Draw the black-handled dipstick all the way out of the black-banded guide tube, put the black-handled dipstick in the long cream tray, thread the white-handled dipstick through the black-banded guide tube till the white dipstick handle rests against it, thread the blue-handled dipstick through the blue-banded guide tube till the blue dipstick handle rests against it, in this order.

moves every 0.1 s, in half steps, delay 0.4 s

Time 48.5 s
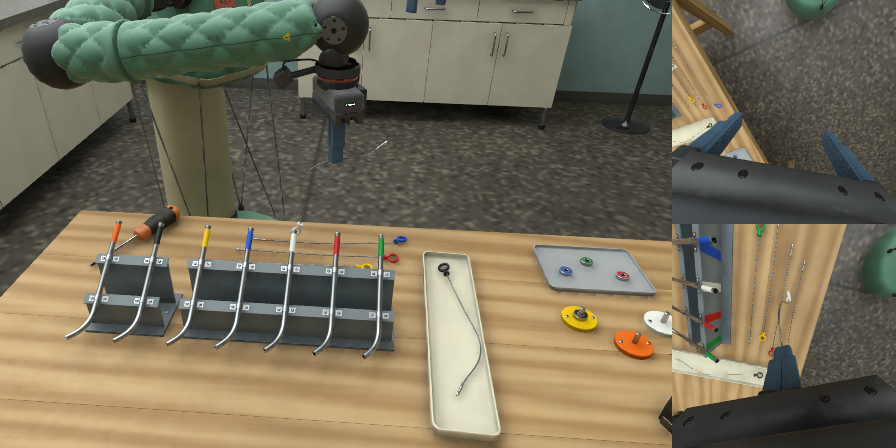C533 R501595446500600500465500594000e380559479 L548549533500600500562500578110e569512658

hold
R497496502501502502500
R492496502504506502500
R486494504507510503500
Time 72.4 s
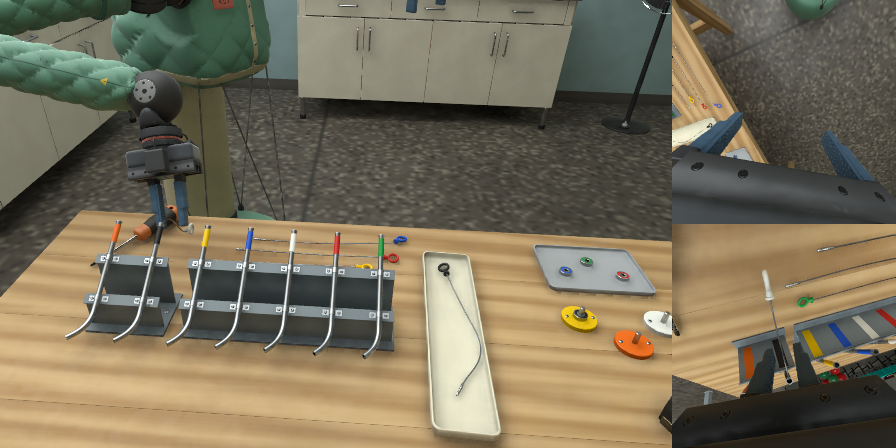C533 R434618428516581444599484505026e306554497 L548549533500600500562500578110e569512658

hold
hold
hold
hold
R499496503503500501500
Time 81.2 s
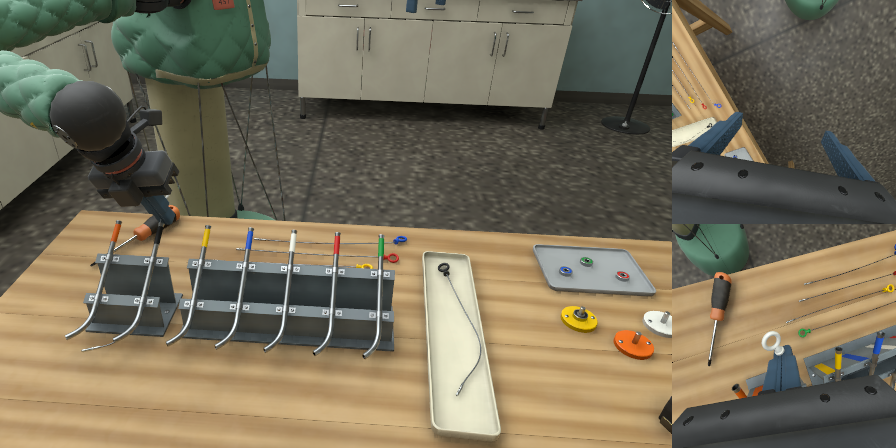C533 R434612425523592532597482483000e323557489 L548549533500600500562500579110e569512658

hold
hold
hold
R499496503
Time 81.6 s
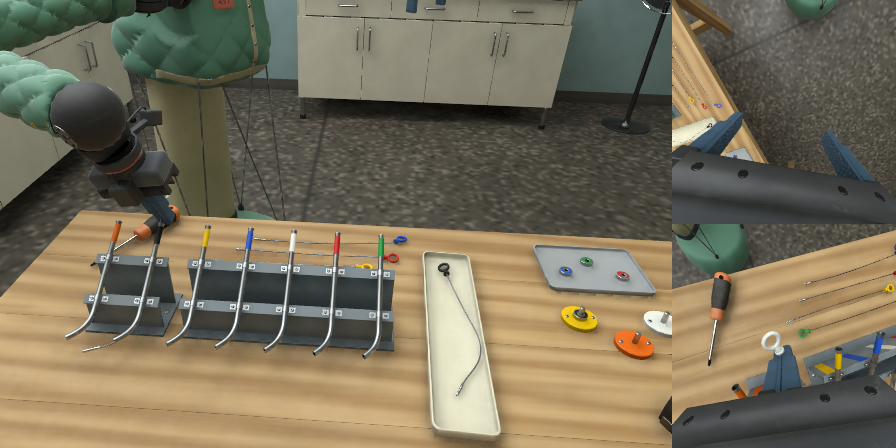C533 R434612425523592532597482483000e323557489 L548549533500600500562500578110e569512658

hold
hold
hold
R500496504495498503518
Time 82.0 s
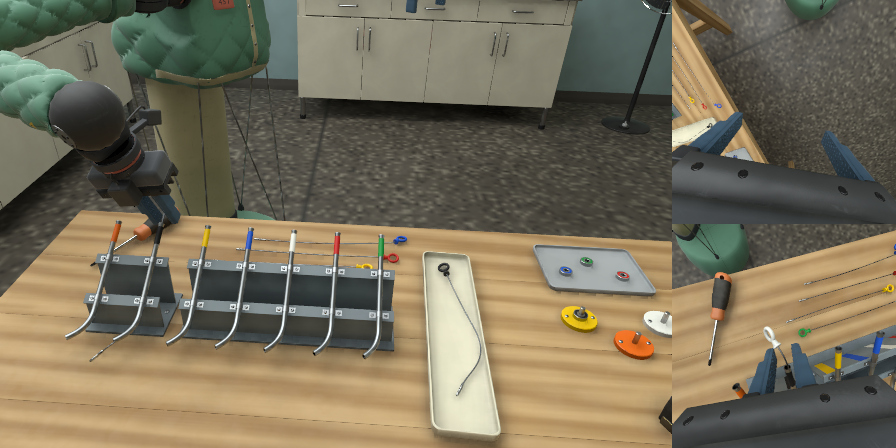C533 R434612424523592532597482483022e323557489 L547549533500600500562500578110e569512658

R499496505487494505500
R496494509474488511500
R494492510464484514500
R495492512459480517500
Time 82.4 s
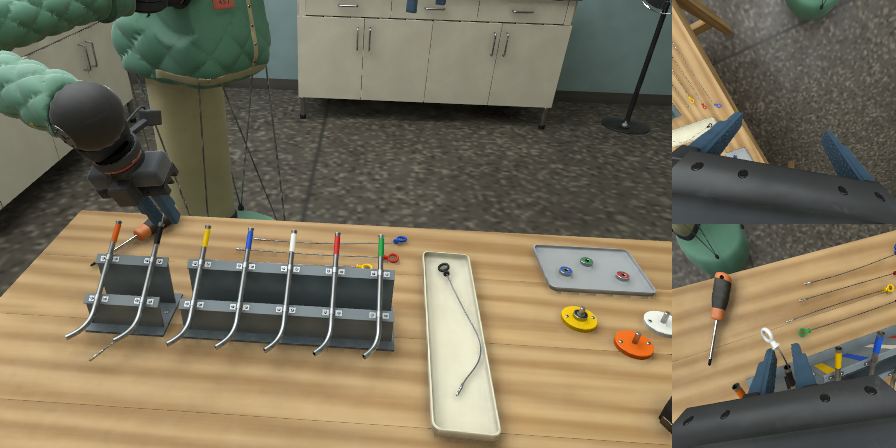C533 R434612424523592532597482483022e323557489 L548549533500600500562500579110e569512658

R494494510456478519500
R494496510453478519500
R493496511453480519500
R493496511454480520500
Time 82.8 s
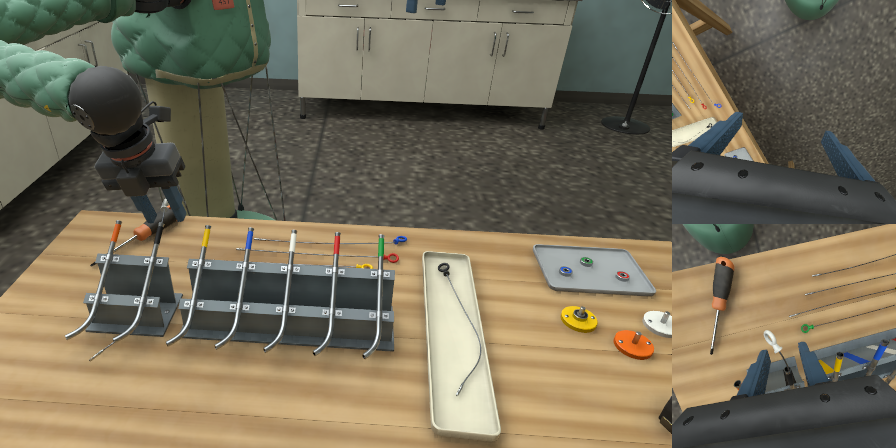C533 R433612426512598514599488495040e321556490 L548549533500600500562500578110e569512658

R493496511454478520500
R493496511457480518500
R493496511461482516500
R496496509470486513500
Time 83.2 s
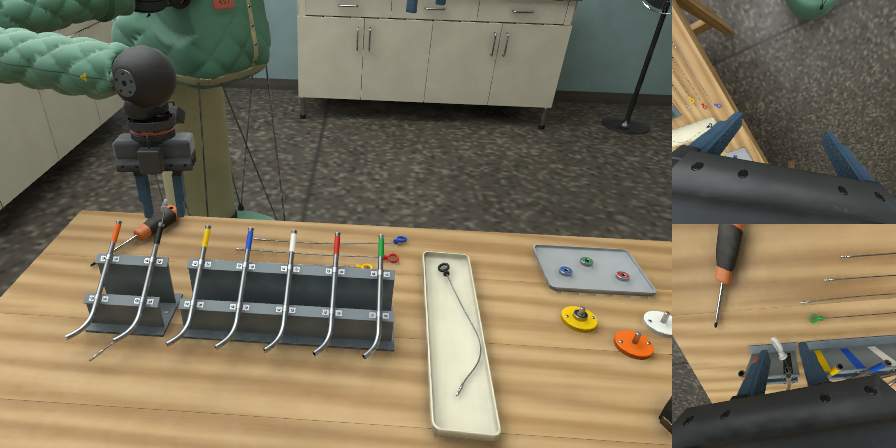C533 R432612428498598481599505512040e317555491 L548549533500600500562500578110e569512658

R498496508481490507500
R499498505490496503500
hold
hold
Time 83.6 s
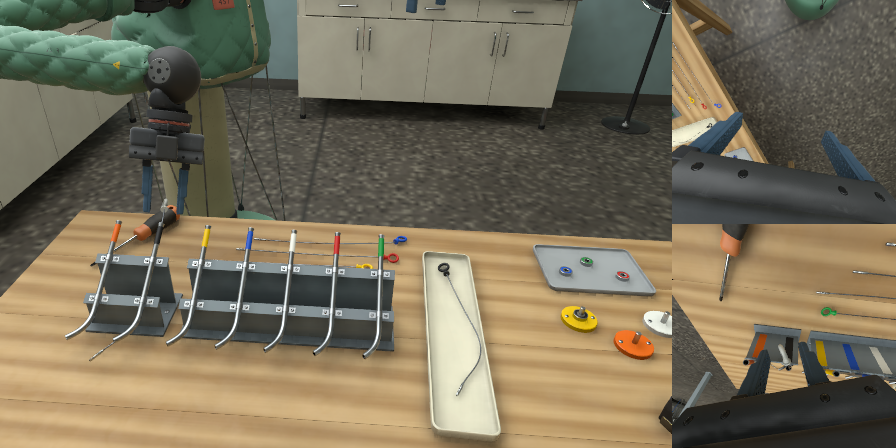C533 R431611429490587452595523522040e315555492 L548549533500600500562500578110e569512658

hold
R499494503500500500460
hold
hold
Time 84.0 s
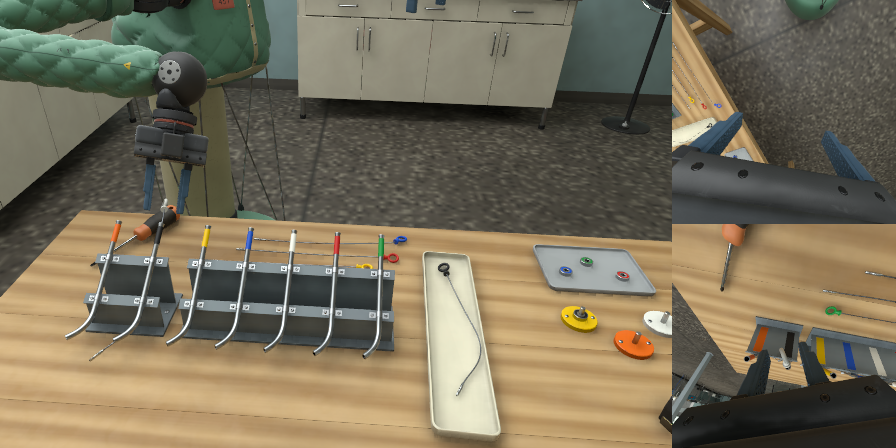C533 R431612430489584446593527523040e314555492 L548549533500600500562500578110e569512658

hold
hold
hold
hold
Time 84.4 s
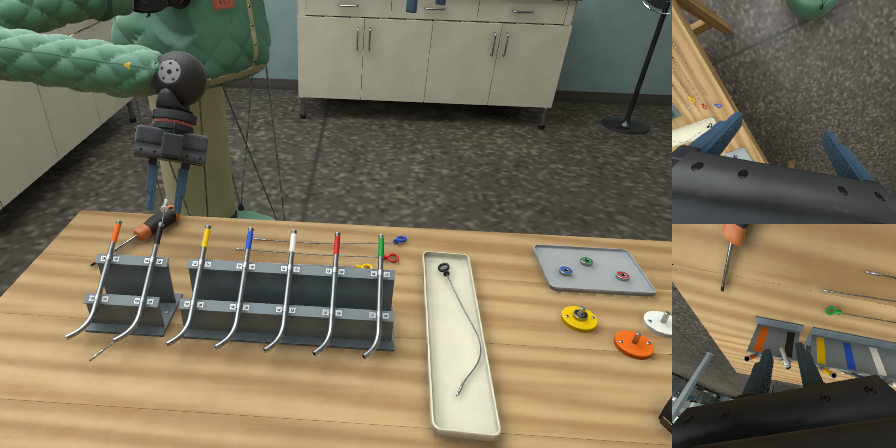C533 R431611430489584447593527523010e314555492 L548549533500600500562500578110e569512658

hold
hold
hold
hold
R501496502505502501500
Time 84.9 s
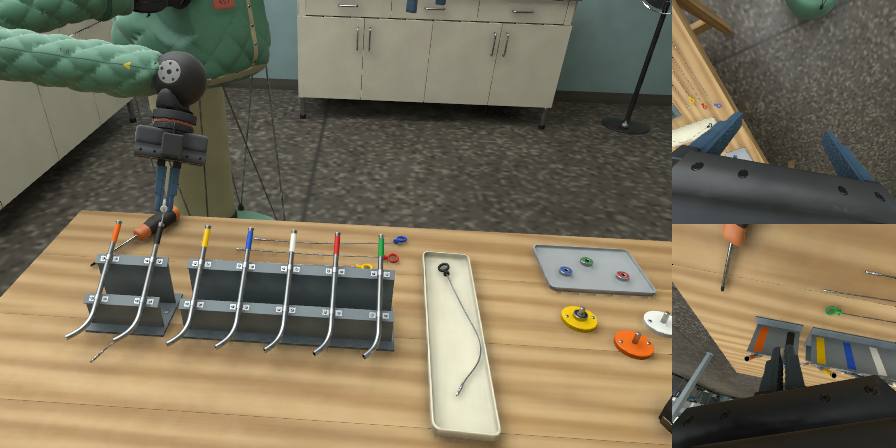C533 R431611430489584447593527523005e314555492 L548549533500600500562500578110e569512658

R500496500511504503500
R502494499519510505500e538498482
R502494496525514506500
R504492495529516506500
R502494496532516507500
R502494496533516508500
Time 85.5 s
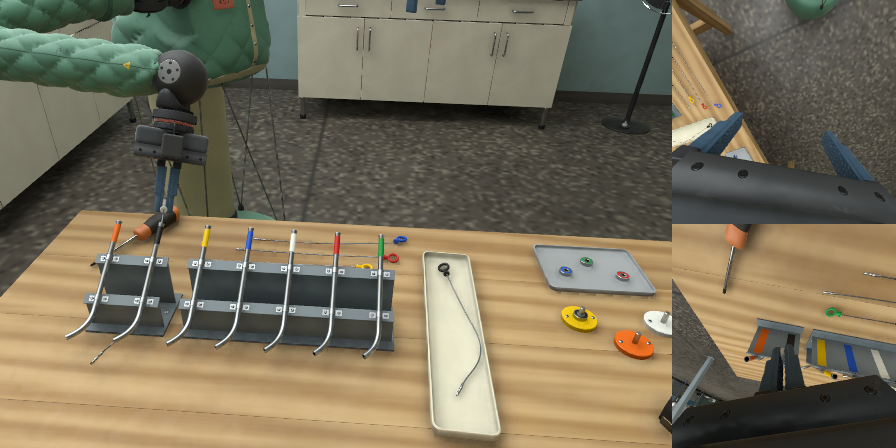C533 R431612429486588454594527522005e317555491 L548549533500600500562500579110e569512658

R502494496533516508500
R502494496533516508500
R502494496530516508500
R501496495530514508500
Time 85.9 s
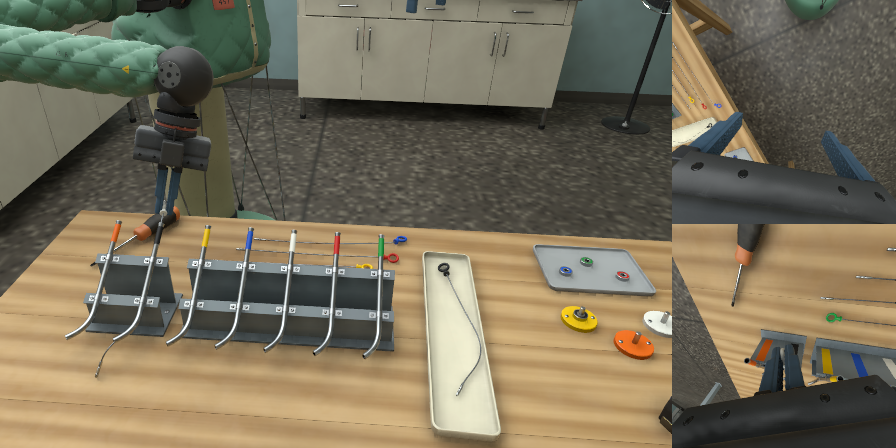C533 R432611428477595478595527517005e326555487 L548549533500600500562500578110e569512658

R501498495525512506500
R500500493516508504500
R499502491508504502500
R499500494
